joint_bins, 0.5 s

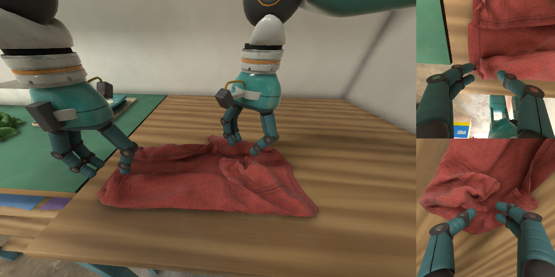R joints 82 36 -76 93 81 -84 28, 446 -47 68, 0 0 -100, 69 72 0, 34, tips 0 -26 146, 12 25 147, -12 25 147. L joints 71 67 -74 125 -101 80 -14, 352 206 67, -1 1 -100, 4 -100 -1, 40, tips 0 29 145, 12 -28 146, -12 -28 146. Torso joints 483. Base. Head 6 36. Camera 195 9 255, 81 8 -58, 10 -100 0

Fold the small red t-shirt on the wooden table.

137 120 130 112 134 124 70 69 128 128 128 128 128 128 128 128 128 128 128 128 128 128 128 128 82 128 128 128 128 128 128 128 128 128 128 128 128 128 128 128
